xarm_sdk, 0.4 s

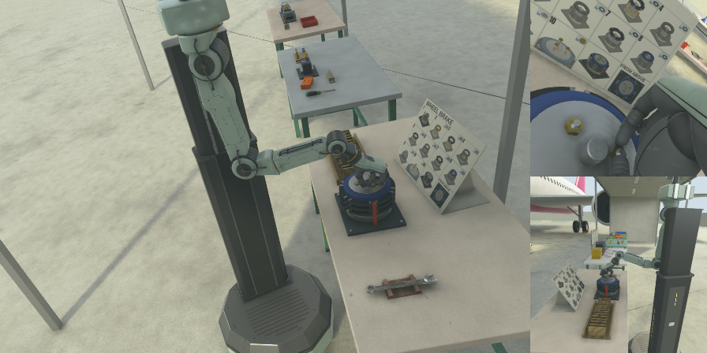R 270 456 142, 0 0 -100, 32 95 0, 5, tips 19 39 129, 25 70 131, 8 54 76, -13 51 69. Base. Camera 1421 -209 1156, -81 18 -56, 34 92 -19
arm.set_servo_cartesian([270.2, 455.9, 141.7, 179.9, 0.2, 161.6])
arm.set_gripper_position(34)
arm.move_thumb(18.9, 38.6, 128.9)
arm.move_index(24.6, 70.3, 131.3)
arm.move_middle(8.4, 54.2, 76.4)
arm.move_ring(-13.2, 51.1, 68.7)
base.move(0.0, 0.0, 0.0)

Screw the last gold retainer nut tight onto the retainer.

arm.set_servo_cartesian([271.5, 454.4, 144.7, 179.9, 0.2, 161.1])
arm.set_gripper_position(38)
arm.move_thumb(19.1, 38.2, 128.9)
arm.move_index(25.9, 70.6, 131.2)
arm.move_middle(8.4, 53.3, 77.0)
arm.move_ring(-13.2, 51.1, 69.3)
